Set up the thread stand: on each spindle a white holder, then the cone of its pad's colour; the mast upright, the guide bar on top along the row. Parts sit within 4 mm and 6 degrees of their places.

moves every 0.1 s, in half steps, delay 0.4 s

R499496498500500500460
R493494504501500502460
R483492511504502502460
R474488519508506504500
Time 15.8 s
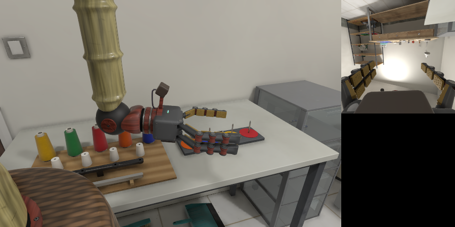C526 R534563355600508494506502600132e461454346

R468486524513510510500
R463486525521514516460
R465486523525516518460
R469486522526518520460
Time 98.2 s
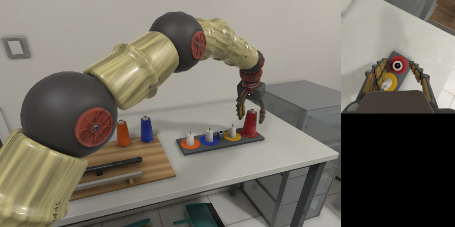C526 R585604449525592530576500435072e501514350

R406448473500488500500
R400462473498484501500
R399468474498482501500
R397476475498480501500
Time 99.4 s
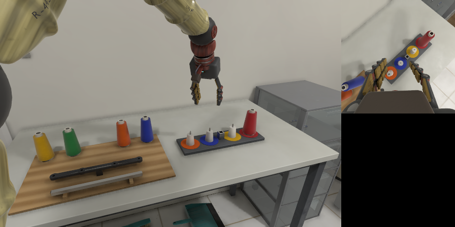C526 R532577435517591537591500459072e468478325

R393500476498480501500
R394502478498480501500
R394504478500480503500
R393504476500480503500
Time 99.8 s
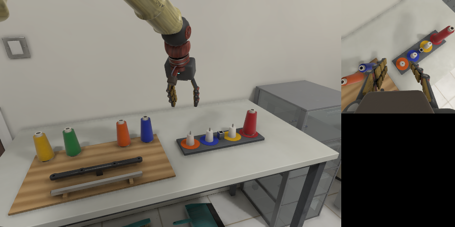C526 R509577430512591539596500471072e458473316

R394504475498480501500
R394504478500480500500
R394504478501480502500
R394504478500480503500
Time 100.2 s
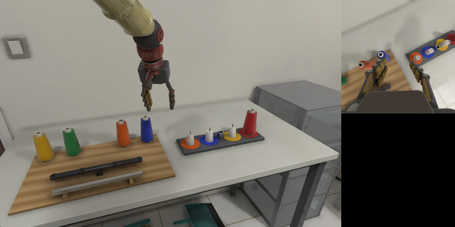C526 R486578426506591540599500486072e450470308

R396506477500480503500
R394506478498480501500
R394506478498480501500
R394504478500480503500
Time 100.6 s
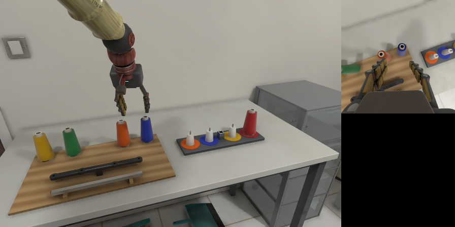C526 R463579421501591541600499500072e445468301

R394504478500480503500
R397504478500480503500
R397504478500480503500
R394504478501480502500
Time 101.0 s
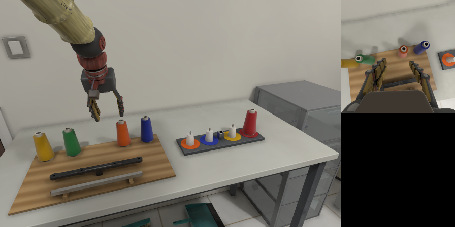C526 R440581417495592540599499515072e441468297

R394504478501480502500
R395506479500482503500
R398506480500486503500
R408506482500490503500
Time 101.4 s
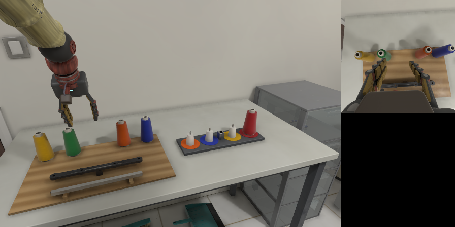C526 R418583412489592538596499529072e438468295

R421506485498492501500
R440508490
R459510494
R479508499
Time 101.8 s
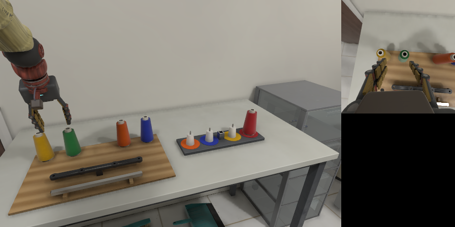C526 R395584408485591537592499540072e434468296

R491506502
hold
R500500500
hold
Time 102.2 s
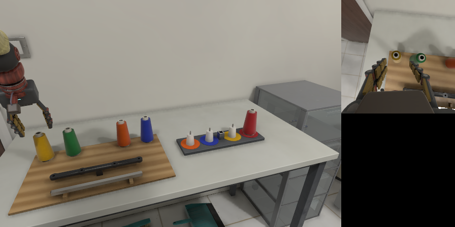C526 R381587406484592536590499543072e431469299

hold
hold
hold
hold
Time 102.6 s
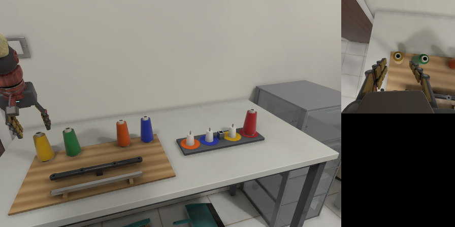C526 R379588406483592536590500543072e430469300

R507496499
hold
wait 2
R501508504
R500520510
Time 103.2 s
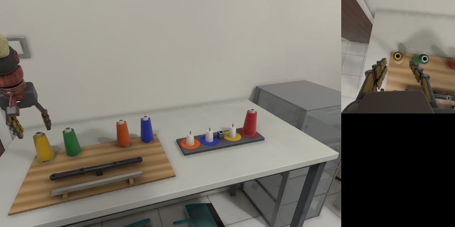C526 R380588406483592536590500543072e430469300

R497538518
R493550523
R493554523
R494548521
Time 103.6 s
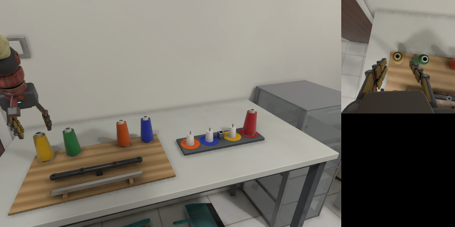C526 R380590407483592536590500543071e430469301

R496536514
R496526508
R498518507
R499512506
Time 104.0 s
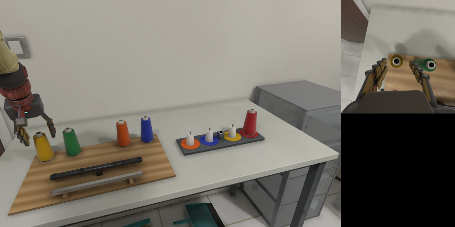C526 R378601412483592536590500543072e426473310

R501506502
hold
hold
hold
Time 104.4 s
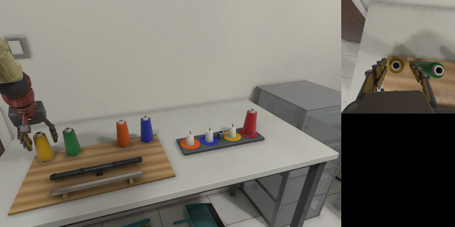C526 R377607414483592536590500543072e423476316

R502496499501500502469
hold
hold
hold
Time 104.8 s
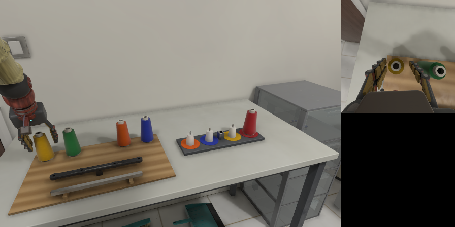C526 R377608415483592536590500543072e423477316

hold
hold
hold
hold
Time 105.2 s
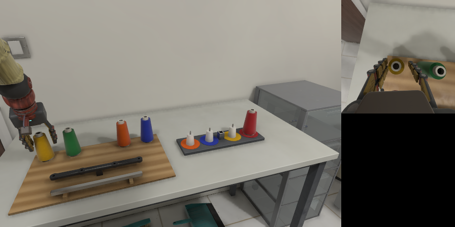C526 R376608415482591537590500544061e423477316

hold
R502488499500500500492
R502476499
R504454499
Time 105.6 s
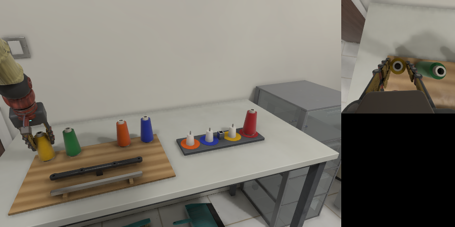C526 R376608415482591537590500543047e423477316

R507434499500502500500
R516412500500504500500
R528400503500508500500
R545398507500512500500
R559404509500516500500
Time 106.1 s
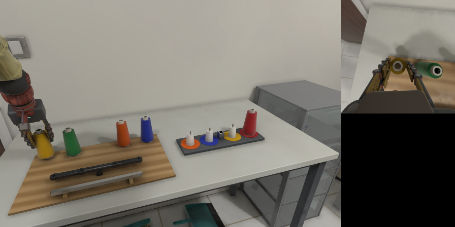C526 R377603415482591537590500543047e424475314

R574416512500518500500
R588430513499518498500
R598444516499518498500
R604456516500520500500
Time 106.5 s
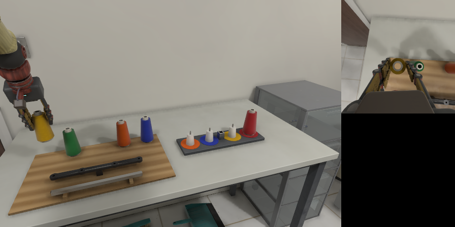C526 R382584415484591538592500538047e429470304

R608466518500520500500
R612474517500520497500
R612484517500520497500
R614490516502520499500
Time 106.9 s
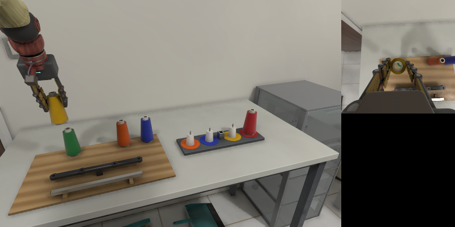C526 R400569418489592539597500526047e435466297

R615496517500520500500
R615500517499520498500
R612506517500520497500
R612508517500520497500
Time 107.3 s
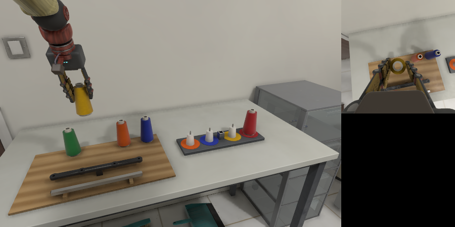C526 R423563422495592540599501512047e438466296

R614510516500520497500
R614512516502520499500
R612514517502520499500
R611516515500520497500
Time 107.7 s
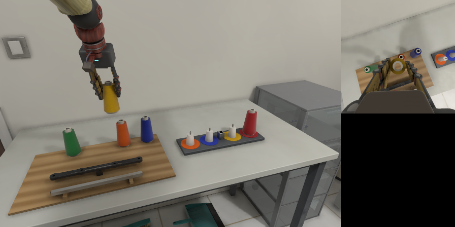C526 R447564426500592540600501498047e441466299

R611518516500520497500
R609518514500520497500
R611516515502520499500
R609516517502520499500
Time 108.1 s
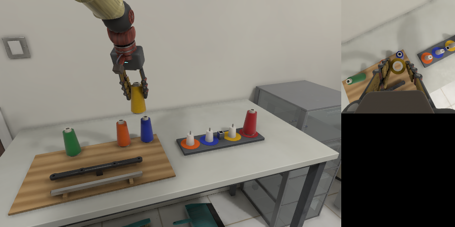C526 R471567429506592539599501483047e446468305

R608518515500520497500
R608518515500520497500
R609516514502520499500
R609516514502520499500
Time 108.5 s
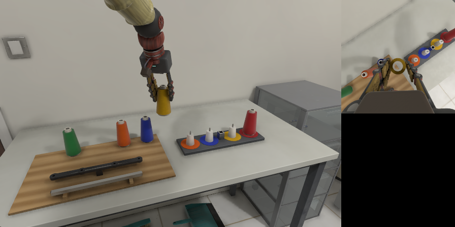C526 R495571433511592538595501469047e453471314

R608516512500518497500
R608516515500518497500
R608516515502518499500
R607518514502516499500
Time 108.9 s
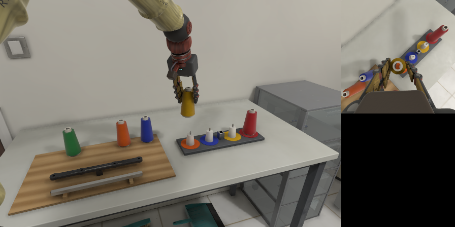C526 R519576437517592536590501456047e462476323

R599516514502510499500
R588512513500506497500
R569512508500504497500
R547510503
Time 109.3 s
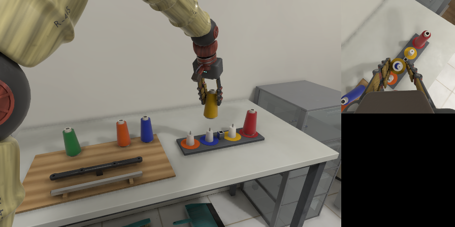C526 R542580440521592533583501444047e474484333

R524508501
R510504500
R503502497
R500500497
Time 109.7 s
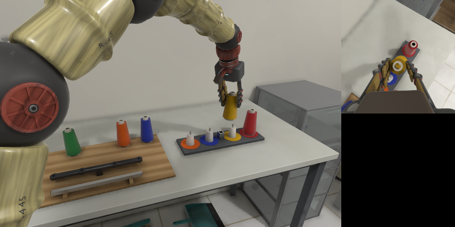C526 R562584444523592531580500440047e485492339

hold
R499496498
hold
hold
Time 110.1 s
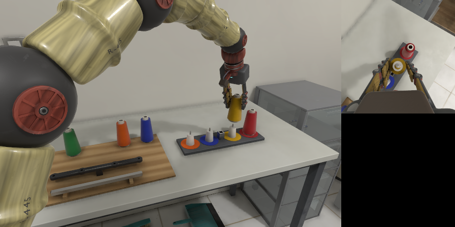C526 R565586444524592532580500440047e487494341

hold
hold
R497494497
R495494497
R495494497
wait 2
R499508498
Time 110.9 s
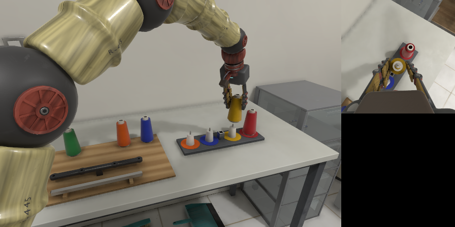C526 R565586444524592532580500440047e487495341

R497522500
R497538500
R497544497
R499546496
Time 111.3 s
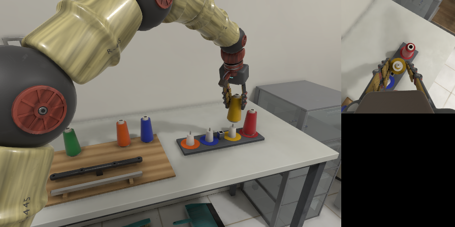C526 R565586444524592532580500440047e487494341

R499542496
R499536496
R497534497
R499524498
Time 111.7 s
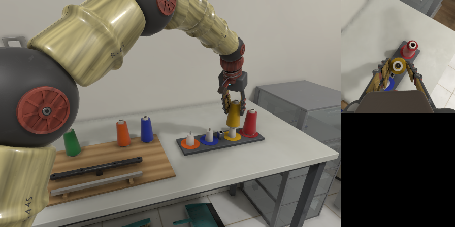C526 R565594444524592531580500440047e488497342

R499514498
hold
hold
R499496496501500502525
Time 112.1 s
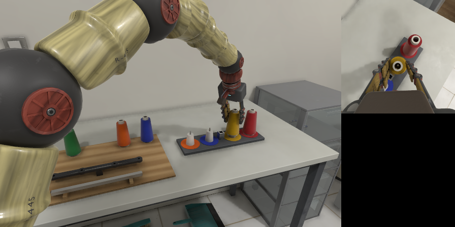C526 R565604444524592532580500440047e489500344

R499494496
hold
R499494498
hold
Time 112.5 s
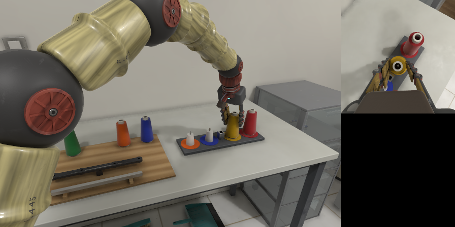C526 R565606444524592532580500440047e489501344

R497494497
R496484495
R492470494
R484446490
